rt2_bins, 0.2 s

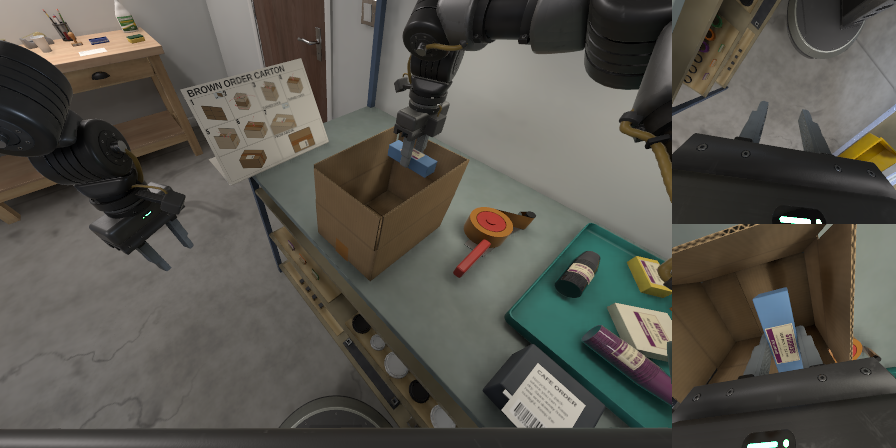R 639 -177 1070, -1 0 -100, 62 -78 0, 34. L 398 297 1032, -5 -9 -99, -91 42 1, 44. Base. Head 0 49. Camera 128 0 1428, 65 0 -76, 0 -100 0

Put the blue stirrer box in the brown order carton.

0 128 128 91 129 127 130 198 128 128 128 128 128 128 153 128 128 128 128 128
